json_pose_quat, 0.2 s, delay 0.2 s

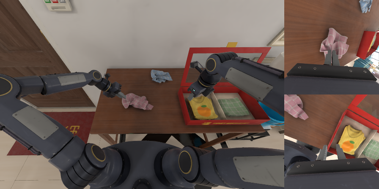R 353 -259 202, 9 0 -100, 50 -87 4, 30. L 440 122 71, 0 -60 -80, 0 -80 60, 2. Base. Head 0 54. Camera 45 0 651, 58 0 -81, 0 -100 0
{"right": {"position": [0.353, -0.259, 0.202], "rotation": [0.009, 0.965, 0.259, 0.043], "gripper": 0.030}, "left": {"position": [0.440, 0.122, 0.071], "rotation": [0.318, 0.948, 0.001, 0.002], "gripper": 0.002}, "base": [0.000, 0.000, 0.000], "head": [0.001, 0.948]}

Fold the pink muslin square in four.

{"left": {"position": [0.438, 0.157, 0.051], "rotation": [0.307, 0.952, 0.002, 0.002], "gripper": 0.000}, "head": [0.003, 0.948]}
